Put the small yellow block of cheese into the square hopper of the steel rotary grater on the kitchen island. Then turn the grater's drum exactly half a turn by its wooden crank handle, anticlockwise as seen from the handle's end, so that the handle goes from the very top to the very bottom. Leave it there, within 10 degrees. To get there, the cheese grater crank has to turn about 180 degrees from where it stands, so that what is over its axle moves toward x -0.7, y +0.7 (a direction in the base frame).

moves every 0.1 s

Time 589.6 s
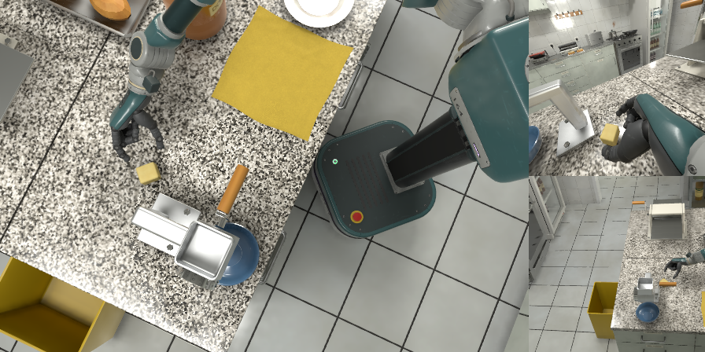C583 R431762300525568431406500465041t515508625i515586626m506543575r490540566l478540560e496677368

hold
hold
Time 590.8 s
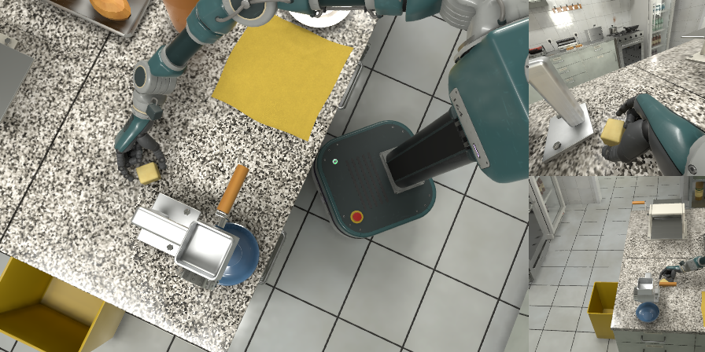C583 R429778291526568432406500465041t515508625i515586626m506543575r490540566l478540560e496691355

hold
hold
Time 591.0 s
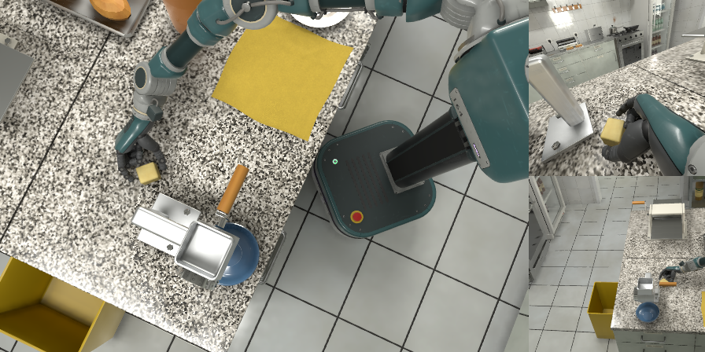C583 R429778291525568432406500465041t515508625i515586626m506543575r490540566l478540560e496692354

hold
Rt500502500i500496500
hold
Ri500496500
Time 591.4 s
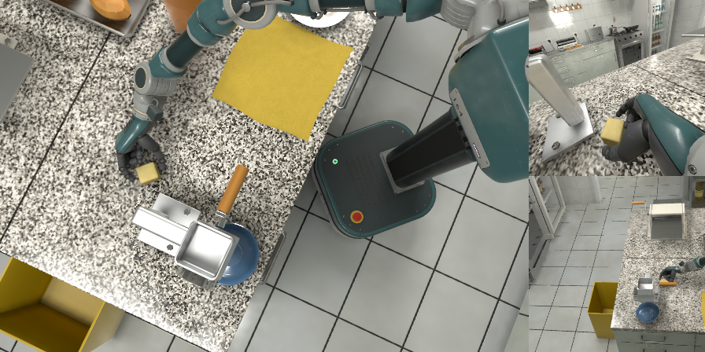C583 R429778291525568432406500465039t515509625i515583626m506543575r490540566l478540560e496692354

Rt500502500i500495500
hold
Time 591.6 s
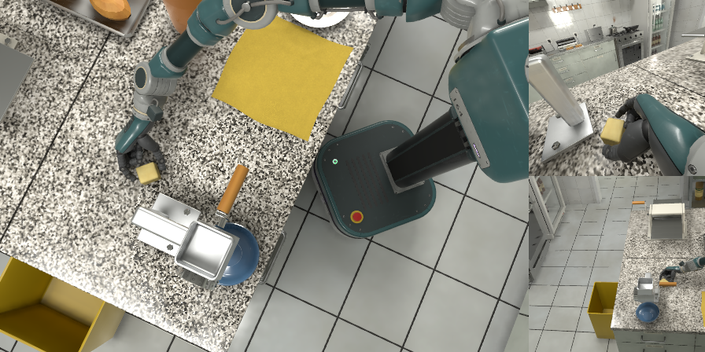C583 R429778291525568432406500465036t515510625i515580626m506543575r490540566l478540560e496692354

Rt500502500i500495500
Rt500503500i500495500
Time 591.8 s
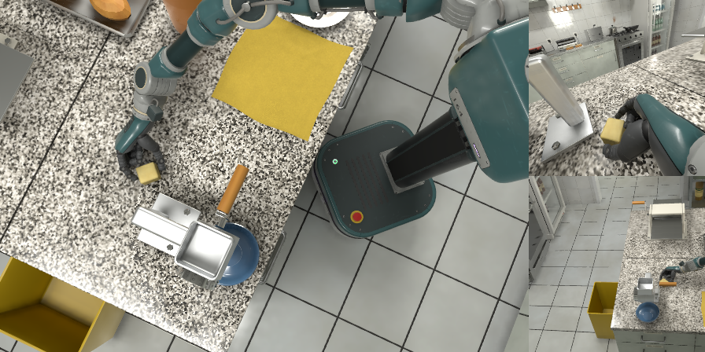C583 R429778291525568432406500465034t515511625i515577626m506543575r490540566l478540560e496692354

Ri500495500
Rt500503500i500494500
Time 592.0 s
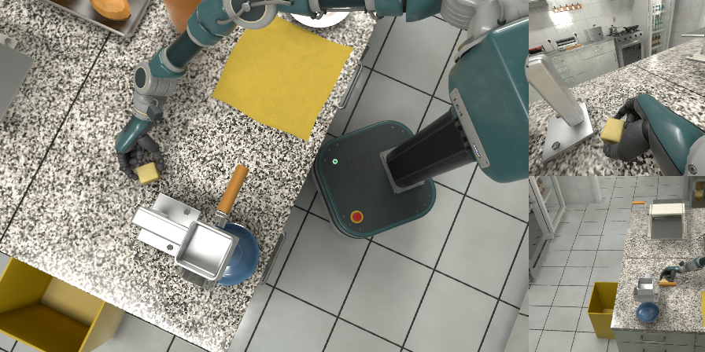C583 R429778291525568432406500465030t515513625i515574626m506543575r490540566l478540560e496692354

Rt500504500i500494500
Rt500504500i500494500
Rt500501499i500498499
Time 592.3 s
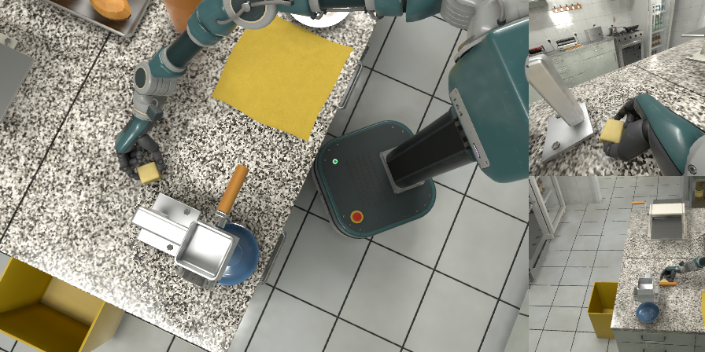C583 R429778291525568432406500465028t515514625i515571626m506543575r490540566l478540560e496692354

Rt500507499i500493498m500500498r500500499l501500499
Rt500513498i501488497m500500497r500500497l501500497
Rt501516498i502486497m500500497
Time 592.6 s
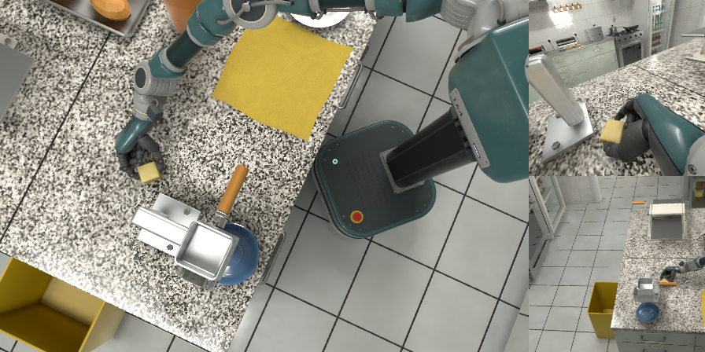C583 R429778291525568432406500465027t515515624i515571625m506544574r490540566l479540559e496692354

Ri502486497m500500497r500500497
R503495499t501515498i501485497m500500497r500500497l501500498
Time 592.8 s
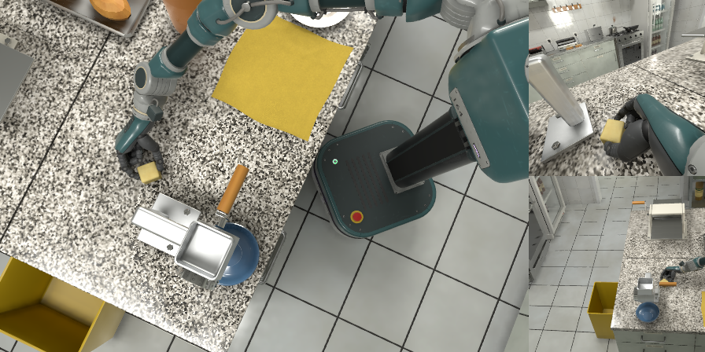C583 R429778291525568432406500465026t515516624i516570625m506544571r490540563l479540557e496692354

R503489498i501485497m500500497l500500498
R504480496501500501500m500500497r500500497l500500498
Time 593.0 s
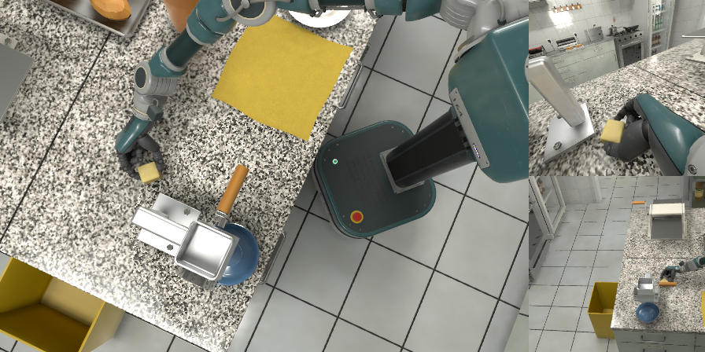C583 R429777291525568432406500465026t515516624i515570625m506544569r490540562l479540556e496690355

R505472493501501502500m500500497r500500497l500500498
R508463491503501504500
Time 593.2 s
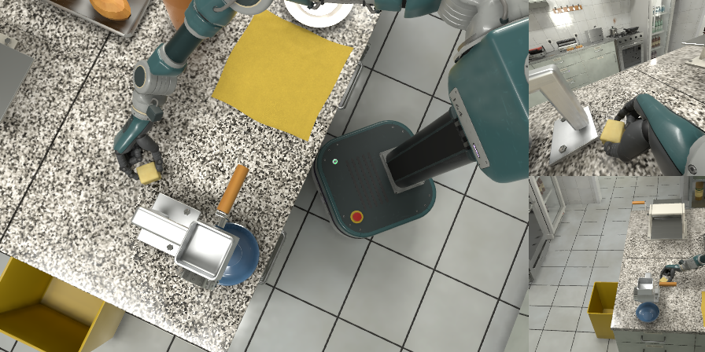C583 R430771290524569432406499466026t515516624i515569626m506544568r490540560l479540555e495685359

R511455490505501506500m500500497r500501497l500501498
R514449489506502508500
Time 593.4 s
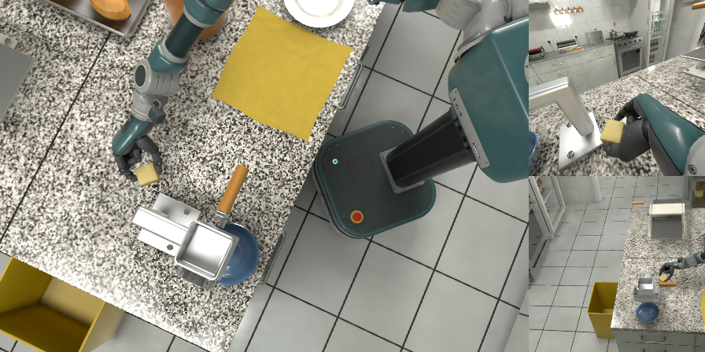C583 R432763288521572434406496467026t515516624i515569626m506544566r490540559l478540554e495677364

R517448488507502509500
R519447487507502509500m500501498r500501499l500501498
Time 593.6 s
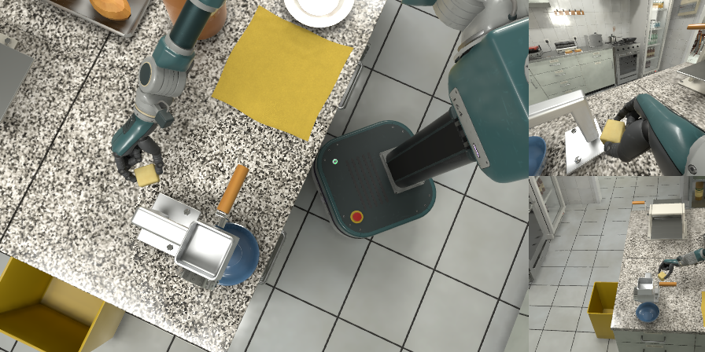C583 R434755286516575436405493468026t515516624i515569626m506544565r490541557l478541553e497670372

R520448486507502509500
R521450485507502508500e509487520
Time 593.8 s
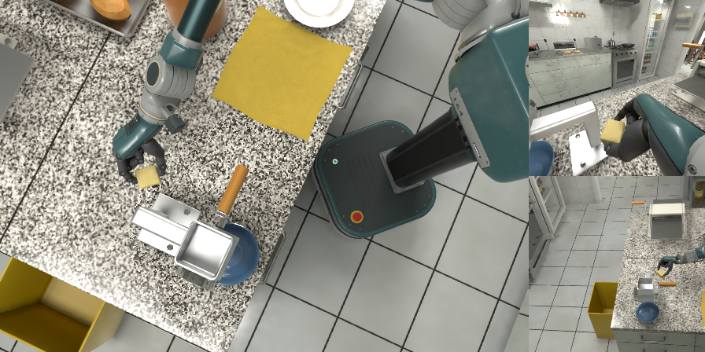C583 R438741283508581441406487469026t515516624i515569626m506544564r490542557l478541551e499666377

R522451484507502507500r500501499e506486512
R523452482507502505500e502477502
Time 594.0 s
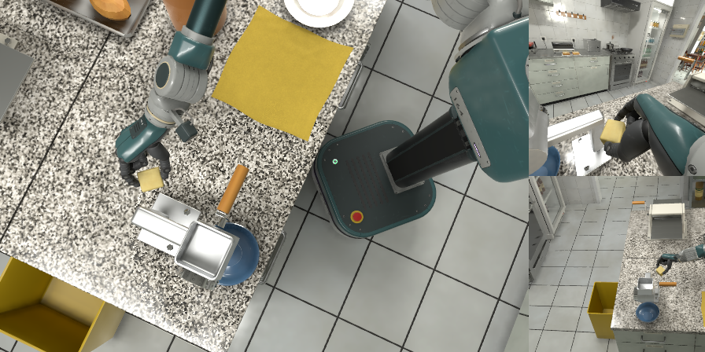C583 R442731280503584445406484470026t515516624i515569626m506545563r490542557l478542551e500664381

R524452480507501503500e500470496
R526455478507500500500e499467491
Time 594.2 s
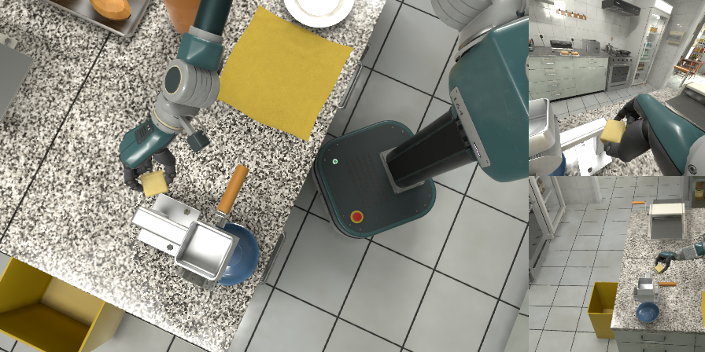C583 R446721277500586450406483471026t515516624i515569626m506545563r490542556l478542551e500658380

R527457476506500498500e498466485
R529462472506499496500
